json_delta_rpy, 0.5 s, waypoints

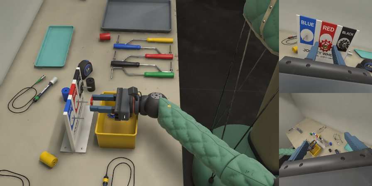R 622 -269 1368, 74 53 -40, 57 -82 -3, 110. L 774 111 943, 97 -24 1, -24 -97 0, 40. Camera 782 883 1762, -15 -69 -71, -98 21 0

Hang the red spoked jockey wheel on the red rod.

{"right": {"position": {"x": 0.1, "y": 0.0, "z": -0.1}, "rotation": {"roll": -0.1, "pitch": 0.0, "yaw": 0.0}}, "left": {"position": {"x": 8.4, "y": -2.8, "z": -0.4}, "rotation": {"roll": 0.2, "pitch": 0.5, "yaw": -0.5}, "grip": 0.28}}
